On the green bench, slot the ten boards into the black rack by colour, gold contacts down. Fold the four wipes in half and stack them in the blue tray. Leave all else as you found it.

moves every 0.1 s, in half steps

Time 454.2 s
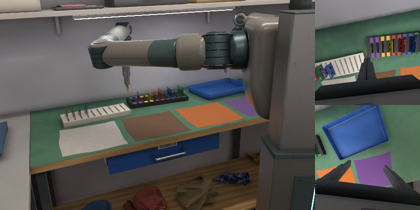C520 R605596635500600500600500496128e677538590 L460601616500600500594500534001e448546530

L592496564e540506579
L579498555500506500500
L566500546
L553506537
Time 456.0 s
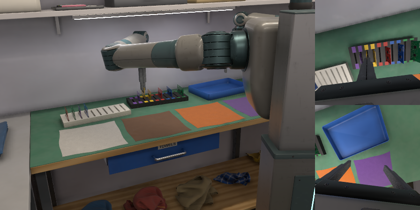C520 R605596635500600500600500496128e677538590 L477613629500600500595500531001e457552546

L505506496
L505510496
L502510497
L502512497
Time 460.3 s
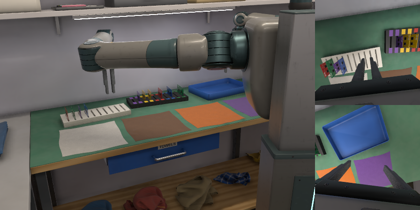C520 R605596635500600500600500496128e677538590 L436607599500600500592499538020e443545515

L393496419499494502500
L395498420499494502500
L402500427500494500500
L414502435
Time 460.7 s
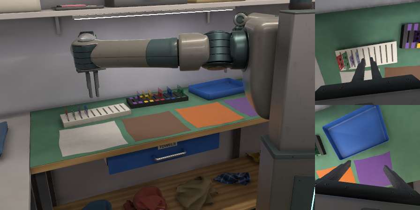C520 R605596635500600500600500496128e677538590 L419608586500600500591500541020e440542504

L433510449
L451516461
L473522476
L486520485
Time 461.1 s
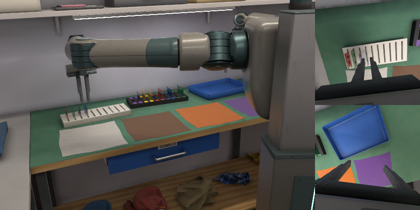C520 R605596635500600500600500496128e677538590 L411610581500600500591499542020e440541500

L496514492
hold
hold
hold
L503502499
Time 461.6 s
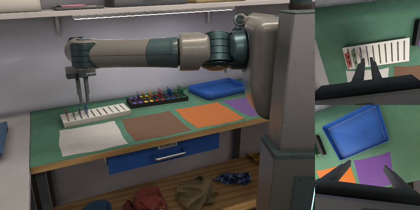C520 R605596635500600500600500496128e677538590 L411612580500600500591500542020e440541499

L503506499
L501514498
L501522498
L501528498
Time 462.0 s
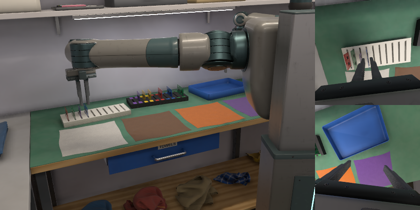C520 R605596635500600500600500496128e677538590 L411615580500600500591500542020e440541499

L501528498
L501522498
L501514498
L501508498
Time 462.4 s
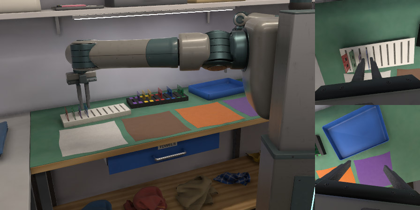C520 R605596635500600500600500496128e677538590 L410619580500600500591500542020e440542500

hold
hold
L501496498500500500480
hold
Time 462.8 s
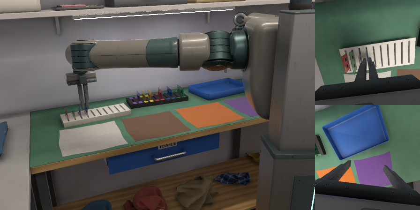C520 R605596635500600500600500496128e677538590 L410620580500600500591500542001e440542500

hold
L502496497
hold
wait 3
L501492498
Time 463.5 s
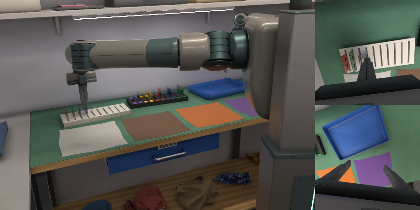C520 R605596635500600500600500496128e677538590 L411620580500600500591499542000e440542500

L501486498
L501472498
L502458497
L502440497
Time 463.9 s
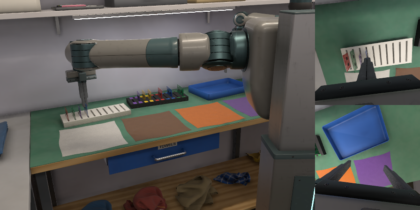C520 R605596635500600500600500496128e677538590 L410615580500600500591499542000e440541500

L506430499
L511430505
L522436510
L533450518
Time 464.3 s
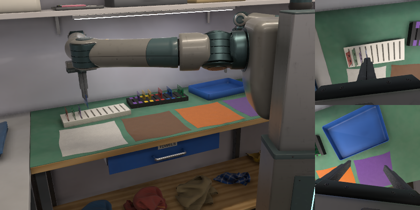C520 R605596635500600500600500496128e677538590 L412605581500600500591500542000e440540500

L546462525
L562476533
L576486541
L591492551500502500500
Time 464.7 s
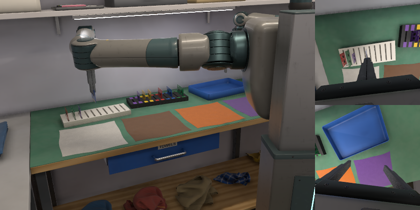C520 R605596635500600500600500496128e677538590 L422601587500600500591500542000e440541503

L603496559500504500500e510512553
L610496562500504500500e511512561
L616498564500506500500e515514569
L618496565e519518574
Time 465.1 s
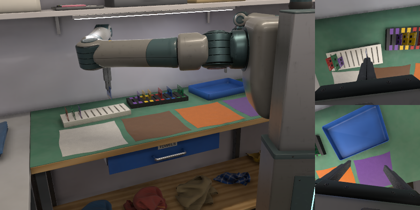C520 R605596635500600500600500496128e677538590 L439601598500600500592500539000e442543511

L619496568500506500500e523516579
L619496568e528520583
L619496568500506500500e532516588
L619498568501506498500e536520588
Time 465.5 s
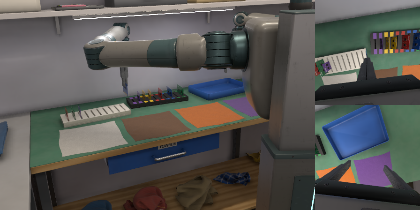C520 R605596635500600500600500496128e677538590 L458601609499600500593501537000e446546524

L617496567501506498500e541520592
L618498565501506498500e545518592
L618498565500506500500e552516597
L619498568501506498500e556514595
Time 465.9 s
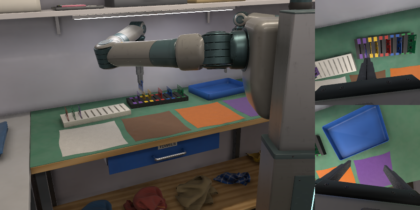C520 R605596635500600500600500496128e677538590 L477601620500600500594500534000e452548538

L617496567e560510595
L610496562503504499500
L602496556502504501500
L589498547
